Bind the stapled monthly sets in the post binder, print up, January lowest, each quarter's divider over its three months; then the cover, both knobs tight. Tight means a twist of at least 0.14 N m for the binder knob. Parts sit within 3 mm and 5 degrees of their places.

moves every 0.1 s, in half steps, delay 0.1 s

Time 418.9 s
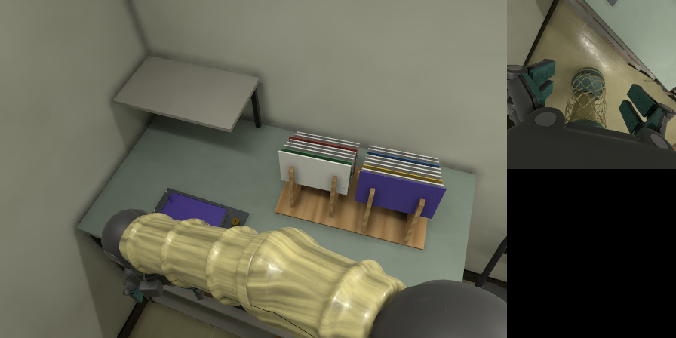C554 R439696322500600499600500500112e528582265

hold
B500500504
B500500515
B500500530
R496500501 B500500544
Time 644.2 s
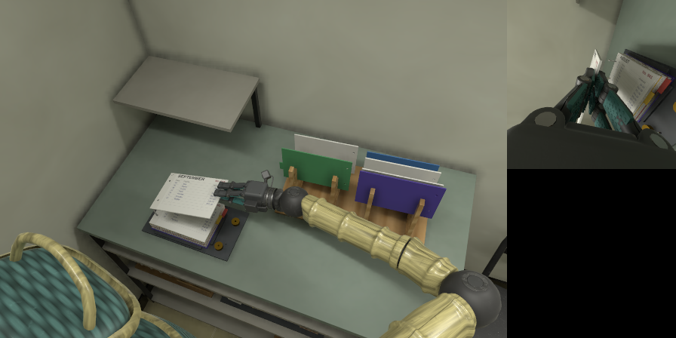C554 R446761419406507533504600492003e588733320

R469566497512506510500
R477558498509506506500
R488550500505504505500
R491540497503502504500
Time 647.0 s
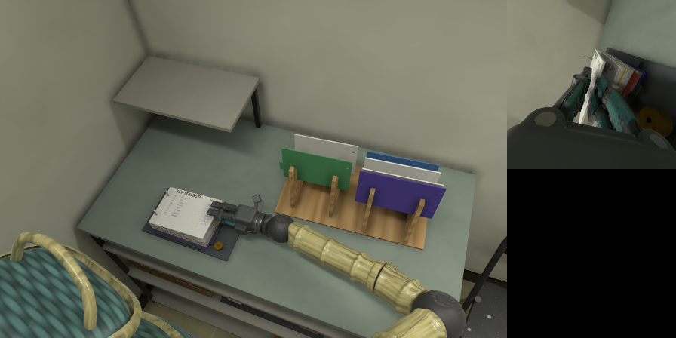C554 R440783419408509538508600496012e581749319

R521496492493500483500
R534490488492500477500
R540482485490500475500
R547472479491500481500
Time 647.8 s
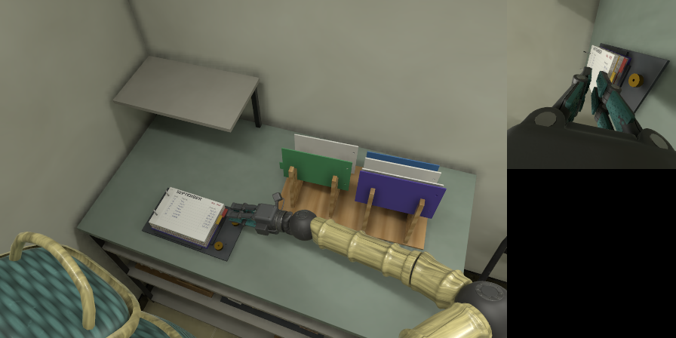C554 R464770406409521537517598486012e599720307

R601462438496500521500
R601464438493502517500
R603464439490504514500
R603460441488504510500
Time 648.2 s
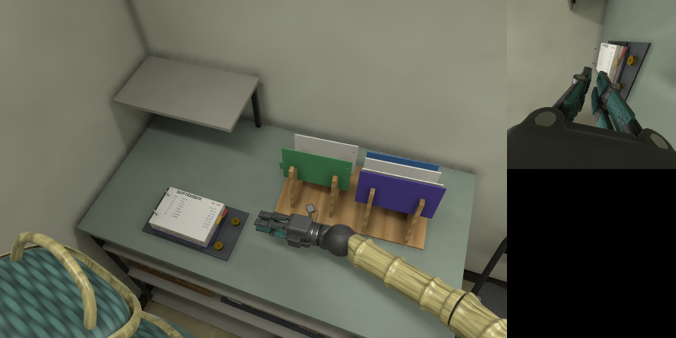C554 R486762392408512538504598481012e609718280

R604456445484506503500e527442390
R598454448483508495500e521434391
R584456459480508489500e512442408
R572456469479508485500e506456420
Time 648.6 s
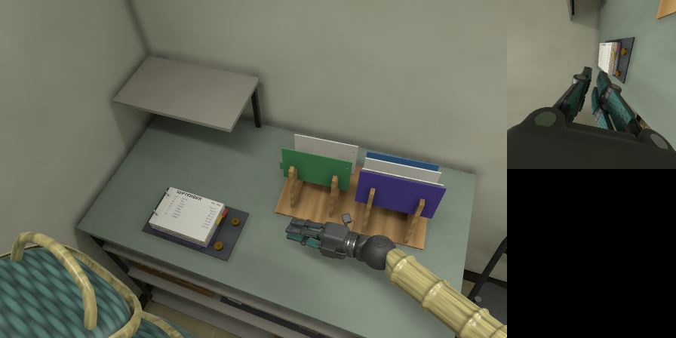C554 R507752381411519542505594468012e613705256

R563460479479510483500e503454435
R552462487480510481500e502448453
R543462492480510481500
R538464495480510479500
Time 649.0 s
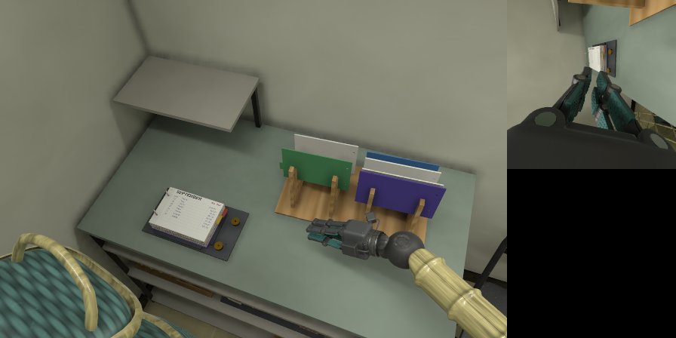C554 R519744377418537544514587453012e613694244

R533466502480512477500
R528466509477514476500
R523464516477514476500
R517462527475518472500
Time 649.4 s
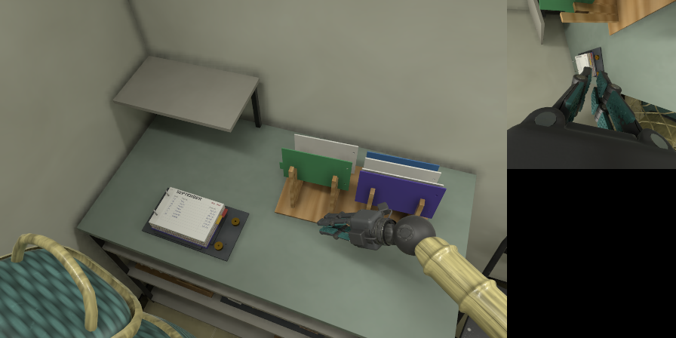C554 R527736379433560544523572435012e613683244

R509462539472522466500e491418565
R499462553471526464500
R491466563473530464500
R483470566476530466500
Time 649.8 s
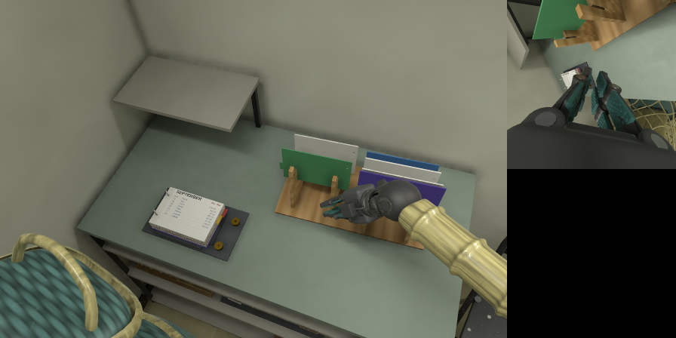C554 R527728390461583539524551417012e609662261

R475474565478528467500
R473478566478528469500e433390626
R469480566479528471500e423402625
R467482567481528471500e410408624
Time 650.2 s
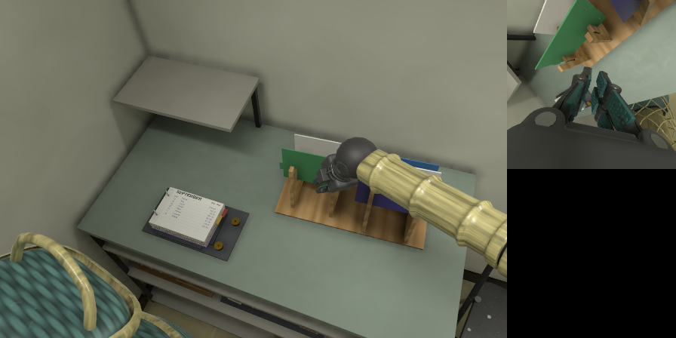C554 R523724403485594531516533407012e595638288

R467486565481526471500e402416621
R464486561481526471500e393426616
R462488562483528471500e386438614
R462490562483528471500e381452610
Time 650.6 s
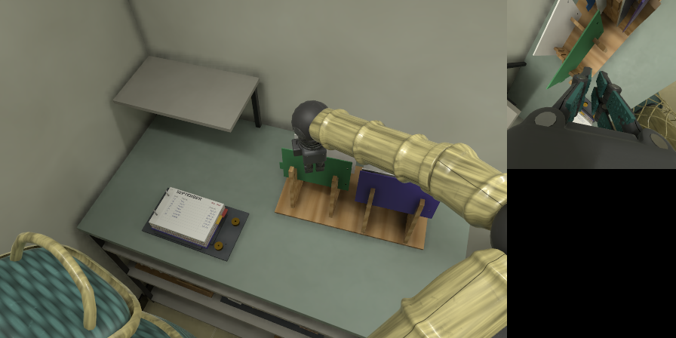C554 R515720418514598515499516401012e573622314

R462490562481528471500e377466609
R460492562480530469500e369480608
R458494562480530467500e365494607
R459498556481528471500e373508598
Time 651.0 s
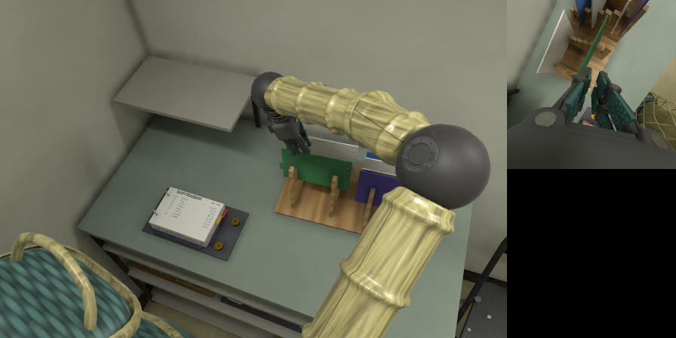C554 R506719432538593494479502402012e545617338

R464504549483526475500e389522585
R474510537488520480500
R482518525491514485500
R488516514494508491500
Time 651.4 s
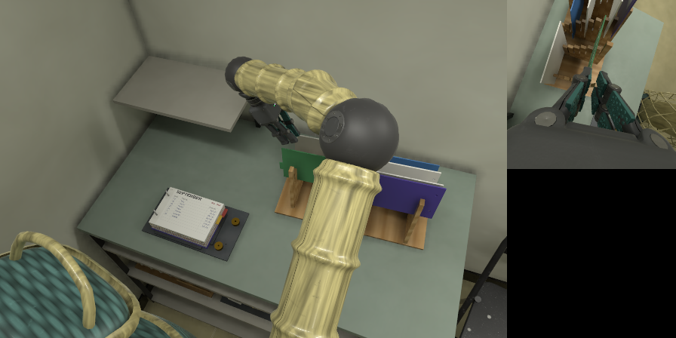C554 R501721440548586480465497406012e526623353

hold
hold
hold
hold
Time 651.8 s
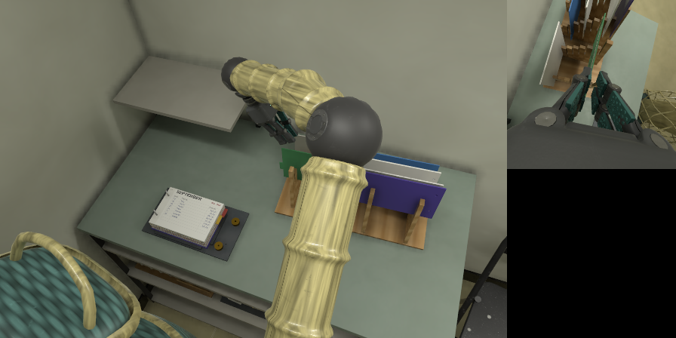C554 R501722440548585479465497407012e524624355

hold
R502522498502498500500
R503542495504498499500e507514507
R502552498504498499500e508522511
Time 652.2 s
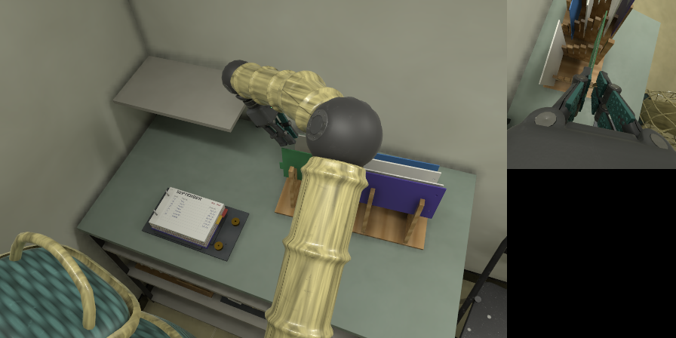C554 R501728439549585481466499406012e525625355

R500554502e502524514
R498550500e499524516
R498542500e499520514
R498526500
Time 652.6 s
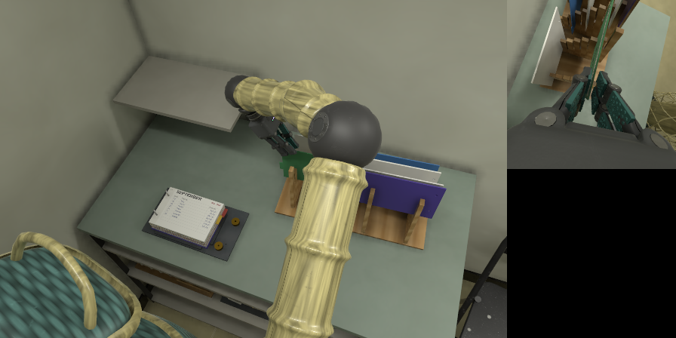C554 R501737440549585482466499406012e525630358

hold
hold
hold
hold
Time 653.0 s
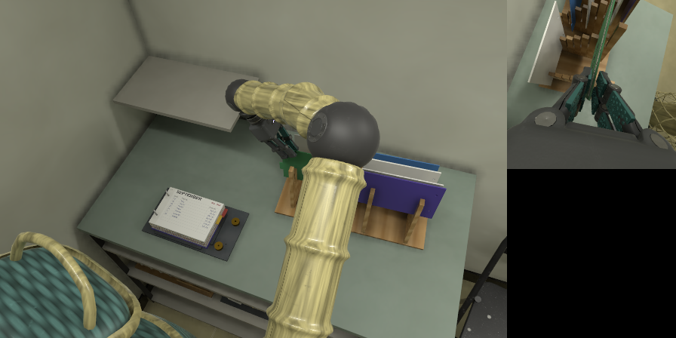C554 R501739440549585482466500406012e524631359

R500500500500500500488
hold
R500498498
hold
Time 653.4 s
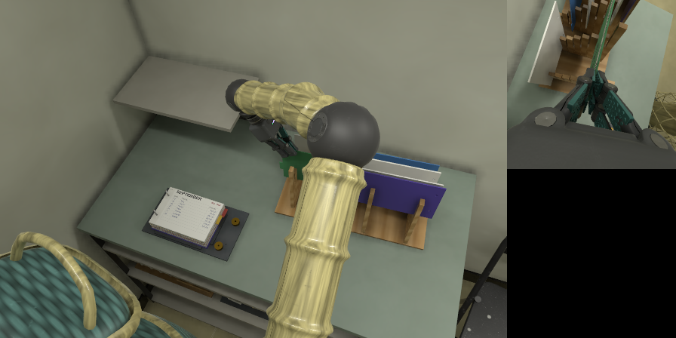C554 R501739439549585482466500406002e525631359

hold
R500500500
hold
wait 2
R504472497501500504500
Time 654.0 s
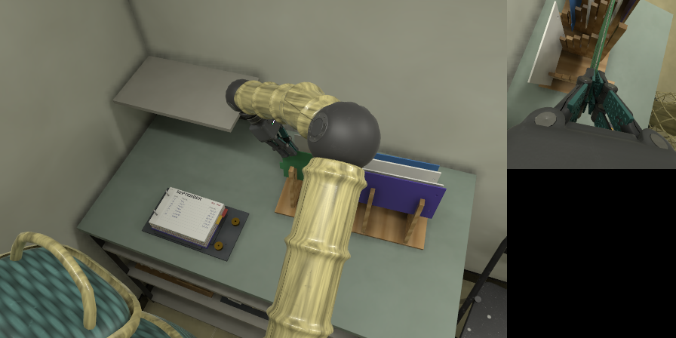C554 R501738439548586482466499406002e525630359

R509442496504500509500e531472470
R517412493505500515500e549462453
R521396490505500519500e557456441
R513390492509500527500e568460435
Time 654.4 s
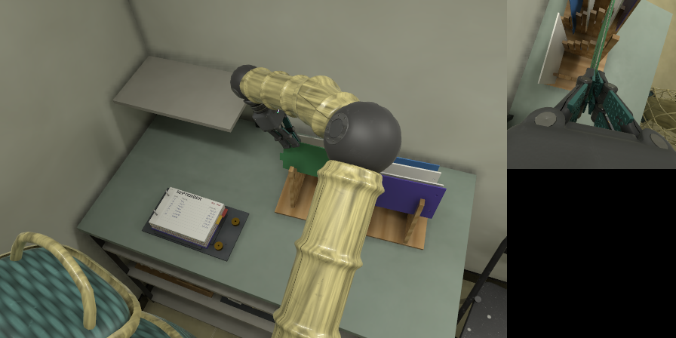C554 R505718438537592486466500406002e534622349

R505396493512500534500e576472434
R503412493514500542500e588490434
R507428493515500548500e598508434
R522448488517500550500e611526428
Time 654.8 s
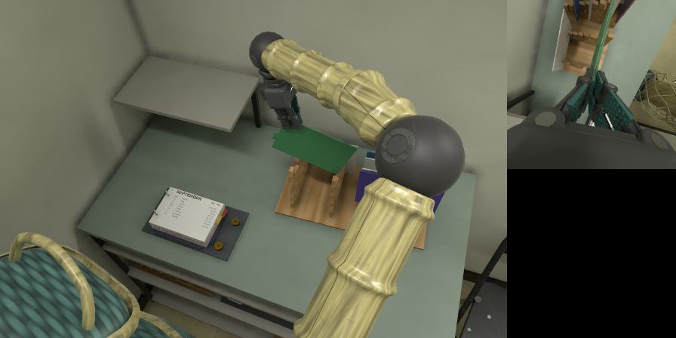C554 R505701437510599496467499406002e553619334

R535464482517500552500e619544424
R543472480515500552500e618558422
R547480479515500552500e613570425
R549498477517500550500e608584424
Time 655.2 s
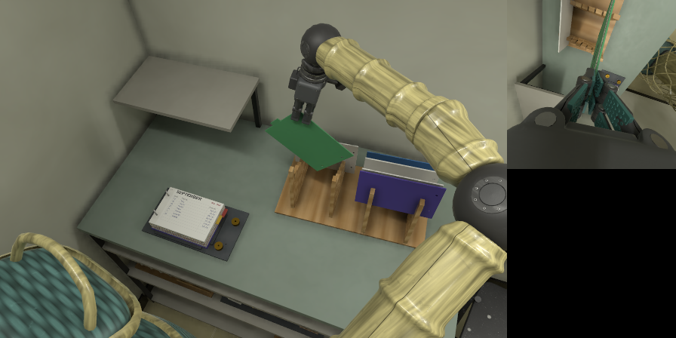C554 R514694432472596509467499406002e577631317

R550514475517498550500e601598425
R553522476517498550500e591604427
R551528479515500548500e578606433
R547536481514500544500e563604444
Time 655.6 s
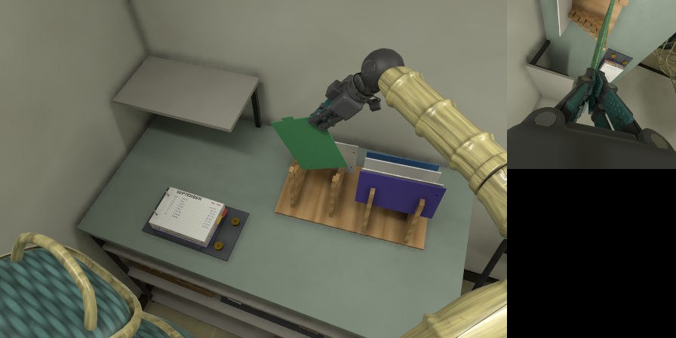C554 R527698427437574521468500405002e597652301

R542544482513500538500e550596451
R538544485510500535500e539588459
R532540488510500531500
R521536492508500521500
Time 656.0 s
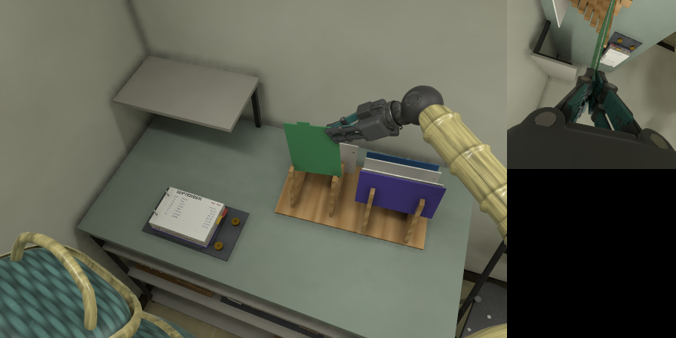C554 R534706424422556526468500405002e606671291

R509532496504500509500
R502518498
hold
hold
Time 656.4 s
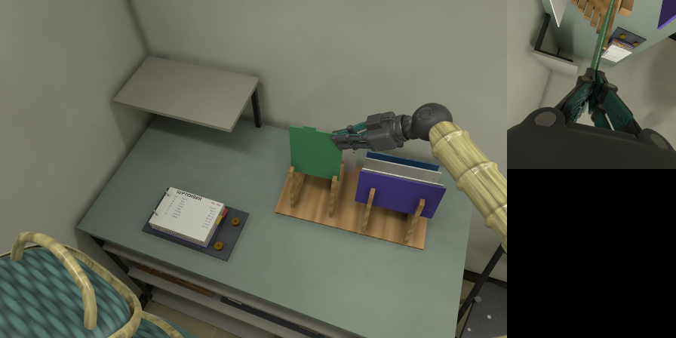C554 R536710423419552528468500405002e607675289

hold
R498502500498500498510
R498502500500500498506
hold
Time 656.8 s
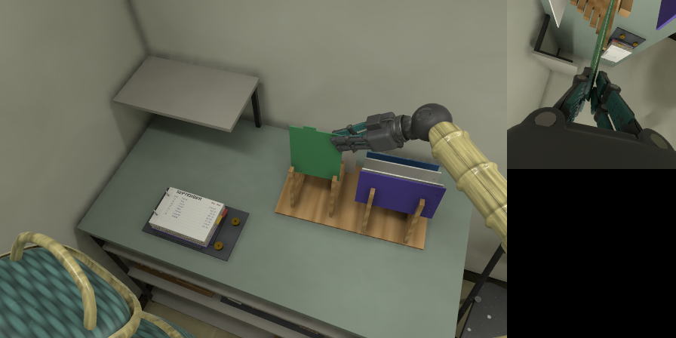C554 R536710423419552528468500405014e607675289

hold
R496500501498500498500
R494498503494500489500
R491496504492500477500
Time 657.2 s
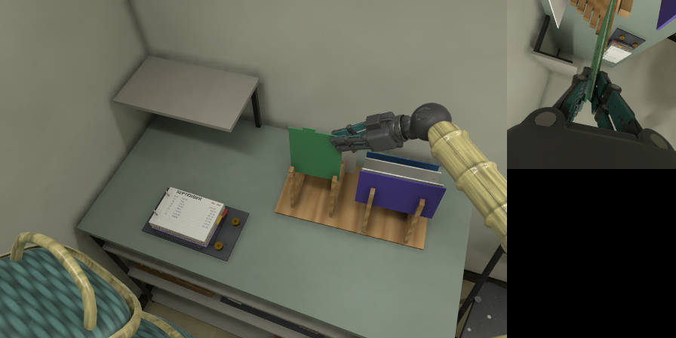C554 R536711424421555527468499405012e606673290

R485492505487500464500e477436529
R481492505484500454500e466420538
R483492507483500448500e455404545
R483492507482500446500e446400550
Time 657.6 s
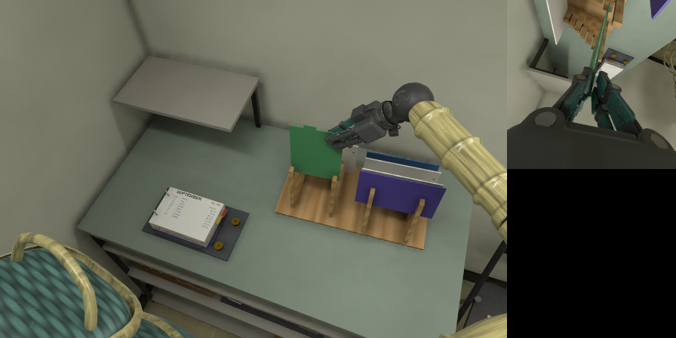C554 R532709425446583518468499405012e599656298

R483490505482500446500e436402554
R483490505482500446500e429404557
R483490505483500448500e423412558
R485490507483500452500e421422557
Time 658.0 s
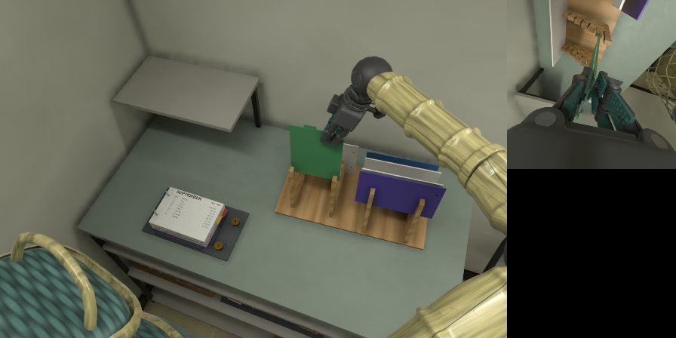C554 R529708426477597507467499405012e585637310

R489494504487502462500e433442546
R491494504491502473500e451460533
R496498501495500485500e473480519
hold
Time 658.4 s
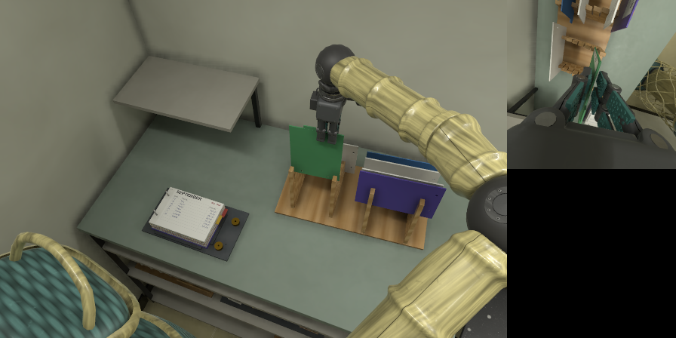C554 R528707426499600500466499406012e575628317

hold
hold
hold
hold
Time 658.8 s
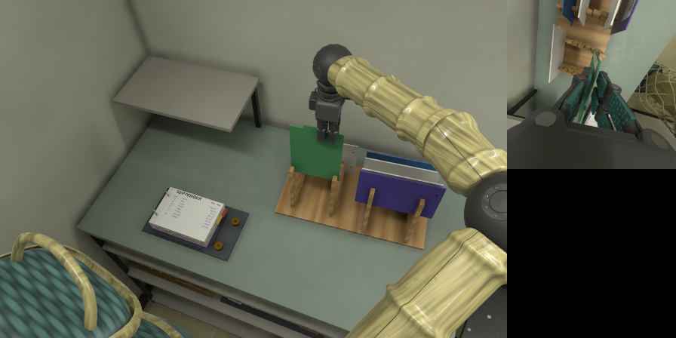C554 R528707426499600500467499406012e574627317

R498500500500500500488
hold
hold
hold
hold
